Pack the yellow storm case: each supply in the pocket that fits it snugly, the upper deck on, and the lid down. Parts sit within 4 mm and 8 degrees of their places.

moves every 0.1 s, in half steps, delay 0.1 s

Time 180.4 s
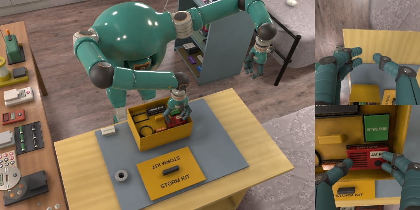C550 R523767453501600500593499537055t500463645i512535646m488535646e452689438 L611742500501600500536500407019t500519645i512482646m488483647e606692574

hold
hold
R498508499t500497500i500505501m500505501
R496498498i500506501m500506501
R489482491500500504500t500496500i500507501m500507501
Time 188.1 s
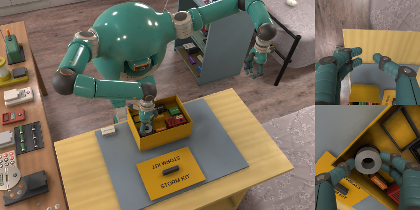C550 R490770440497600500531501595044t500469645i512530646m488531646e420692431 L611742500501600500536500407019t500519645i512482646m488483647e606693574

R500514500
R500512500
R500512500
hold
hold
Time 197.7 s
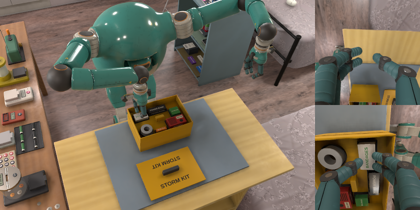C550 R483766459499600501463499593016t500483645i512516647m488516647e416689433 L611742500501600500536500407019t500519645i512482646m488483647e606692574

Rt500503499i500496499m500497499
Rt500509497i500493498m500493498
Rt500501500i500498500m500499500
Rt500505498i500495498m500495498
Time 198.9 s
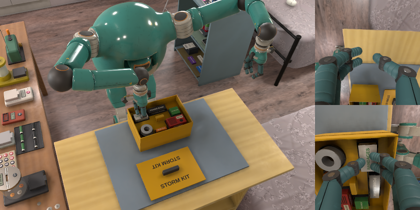C550 R484768459499600500463500593008t500487645i512512646m488512646e417689432 L611742500501600500536500407019t500519645i512482646m488483647e606692574

Ri500501501
Rt500498501i500502501m500500501
hold
R497516501t500492501i500507501m500506501
R498508499t500489501i500511501m500509501
R501498498t500488502i500513502m500511502
R506480492t500490502i500512502m500511502
R513462479t500499500i500506501
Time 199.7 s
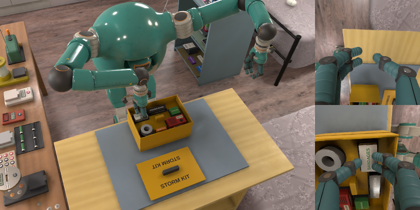C550 R484768458499600501463499593022t500479645i512519646m488518646e417689432 L611742500501600500536500407019t500519645i512482646m488483647e606693574

R528454453t500503500i500498500m500500499
R541458426500498500500i500496499m500497499e518490503
R550470415i500496499m500496499e528494501
R554482410e538502498
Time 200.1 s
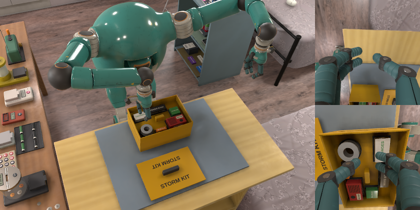C550 R491758446499600501462499592026t500479646i512521647m488522647e420686433 L611742500501600500536500407019t500519645i512482646m488483647e606692574

R553494407
R552502409
R553510407
R552518409e565528499
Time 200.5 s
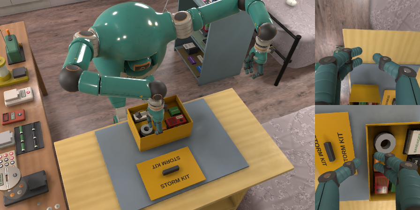C550 R501757429499600502462498592024t500479646i512520646m488520646e428690432 L611742500501600500536500407019t500519645i512482646m488483647e606692574

R552530411e572528504
R550540415
R543554427
R534562443498498499500
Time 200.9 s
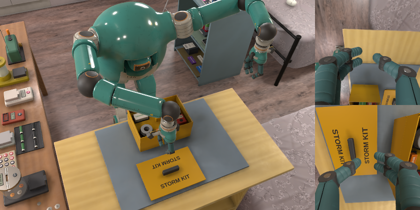C550 R513763409499600502462497592024t500479646i512520646m488520646e443697433 L611742500501600500536500407019t500519645i512482646m488483647e606692574

R521560465
R509548482
R503526493
hold
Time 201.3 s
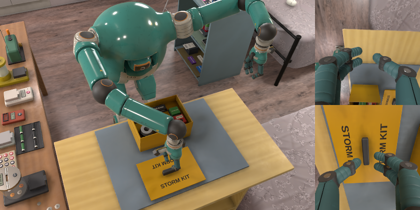C550 R518775401499600502461498592024t500479646i512520646m488520646e453707435 L611742500501600500536500407019t500519645i512482646m488483647e606692574

R502502501
hold
R500504500
R500518500
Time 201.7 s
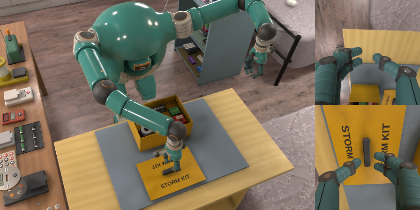C550 R518776400499600501461498592024t500479646i512520646m488520646e453708435 L611742500501600500536500407019t500519645i512482646m488483647e606692574

R500534500498502499500
R500544500
R500544500
R501538498e507512503
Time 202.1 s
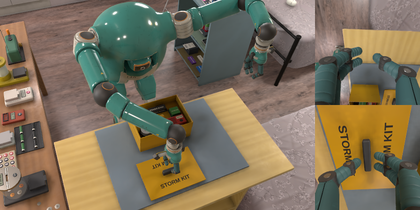C550 R518784400499600501462499592024t500479646i512520646m488520646e453713434 L611742500501600500536500407019t500519645i512482646m488483647e606692574

R500528500e506506502
R500512500e500506500
hold
hold
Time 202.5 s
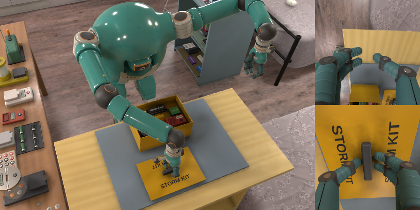C550 R518789400499600501462499592024t500479646i512520646m488520646e454714435 L611742500501600500536500407019t500519645i512482646m488483647e606693574

R500500500t500500499
Rt500506499i500496500m500496500
Ri500495500
Rt500505500m500496500
Rt500499500i500495500m500496500
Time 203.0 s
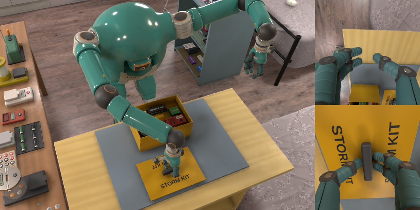C550 R518789400499600501462499592016t500483645i512517646m488517646e454714435 L611742500501600500536500407019t500519645i512482646m488483647e606693574

Rt500499500i500495500m500496500
Rt500501500i500499500m500501500
Rt500511496i500494497m500494497
Rt500521491i500487494m500487494
Rt500526486i500481491m500481491
Rt500524487m500481492
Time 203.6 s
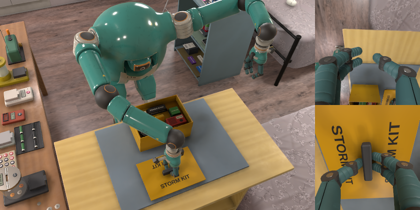C550 R518789400499600501462499592011t500486645i512514646m488514646e454714435 L611742500501600500536500407019t500519645i512482646m488483647e606693574

R500496500i500481491
R500484500
R500468500
R500444500
R499422502
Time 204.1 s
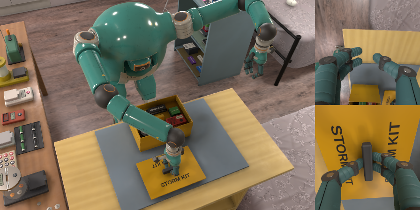C550 R518786400499600501462499592011t500486644i512514646m488514646e454713434 L611742500501600500536500407019t500519645i512482646m488483647e606693574

R499412508
R498412516e487448501
R494418530e477444499
R490424546e470446500 Le502504501
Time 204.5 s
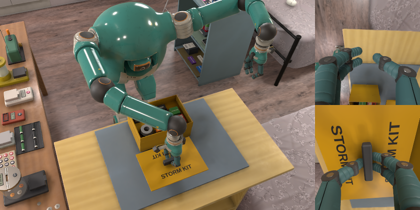C550 R518768402499600501462499592011t500486644i512514646m488514646e451703434 L611742500501600500536500407019t500519645i512482646m488483647e606692574

R486438559e463452500
R485450569e463458500
R483462577e462460502
R482474581
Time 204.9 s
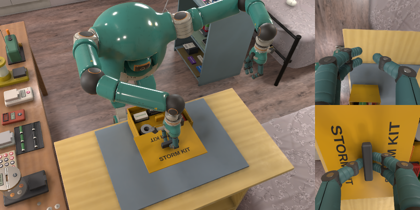C550 R515754415499600500462500592011t500486644i512514646m488514646e443692434 L611742500501600500536500407019t500519645i512482646m488483647e606693574

R481486583
R482494586500502500500
R481500587
R481506587e490484504
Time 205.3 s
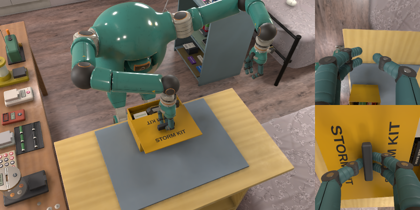C550 R510750435499600499462501593011t500486644i512514646m488514646e435686434 L611742500501600500536500407019t500519645i512482646m488483647e606693574

R482516586e496486505
R483522579e499494502
R486526561e506502500
R490526541e506502500
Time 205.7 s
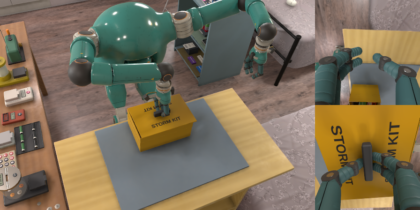C550 R506754453499600499462501593011t500486644i512514646m488514646e435684435 L611742500501600500536500407019t500519645i512482646m488483647e606693574

R496516520
R500504506
hold
hold
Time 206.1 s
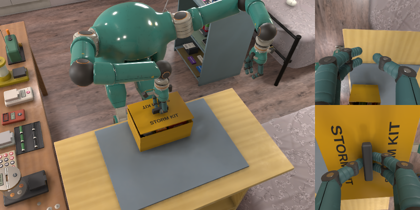C550 R505757457499600499462500593011t500486644i512514646m488514646e436684435 L611742500501600500536500407019t500519645i512482646m488483647e606693574

R499510497506500500500
R500520496508502501500
R500522496506502500500
R501518498502500501500
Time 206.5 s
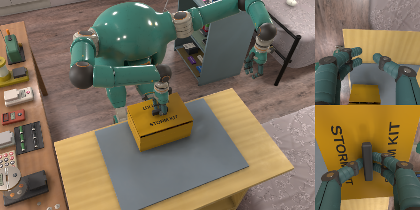C550 R505760457499600503463496593011t500486644i512514646m488514646e435686434 L611742500501600500536500407019t500519645i512482646m488483647e606693574

R500512500
R502508501
R500508500
R500508500
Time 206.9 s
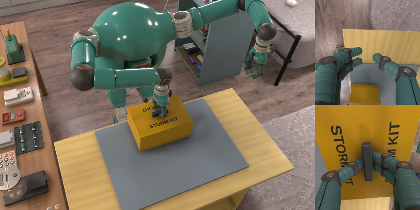C550 R505763457498600504463496593010t500486644i512514646m488514646e436688434 L611742500501600500536500407019t500519645i512482646m488483647e606693574

hold
Rt500522489i500480491
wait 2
R498504499t500512495i500489496m500490496
R498500499t500500499i500499500m500499500
Rt500499500i500501500m500501500
R498498499t500498500i500503500m500503500
R489480495t500497500i500504500m500504500
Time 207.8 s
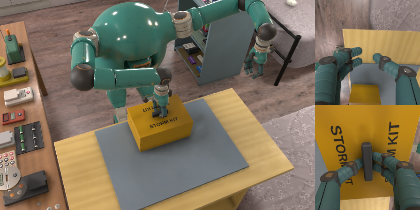C550 R505762457498600504463496593014t500484645i512515646m488516646e436688434 L611742500501600500536500407019t500519645i512482646m488483647e606693574

R478460491t500492500i500509500m500508500
R467438486t500490500i500510500m500509500e454464507
R459424483m500508500
R454420481t500495501
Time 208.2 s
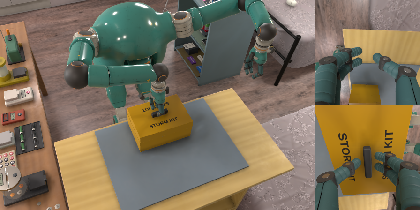C550 R501754455499600504463496593028t500477645i512523646m488522646e430684434 L611742500501600500536500407019t500519645i512482646m488483647e606693574

R454426481
R461448484
R470472488
R483488493
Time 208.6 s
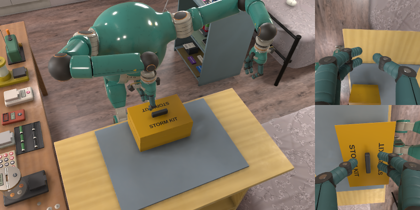C550 R491739451499600504463496593038t500472646i512527646m488527646e418679436 L611742500501600500536500407019t500519645i512482646m488483647e606693574

Re494492504
hold
hold
hold
